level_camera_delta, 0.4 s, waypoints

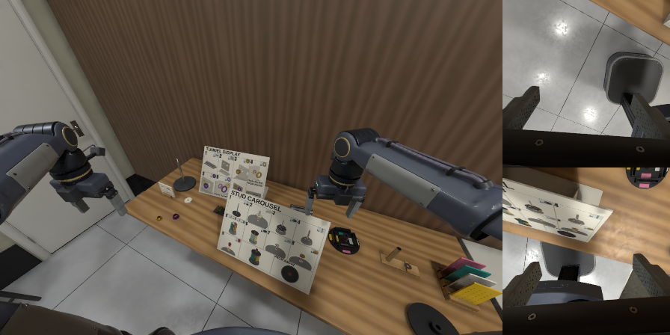R 229 398 325, 0 100 0, 100 0 -9, 110. L -430 383 322, 0 100 0, 100 0 -9, 110. Base. Camera 774, 0 59 81, 100 0 0

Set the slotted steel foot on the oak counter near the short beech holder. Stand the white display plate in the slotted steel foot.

R499500501500500500500 L499500501500500500500 B570598475
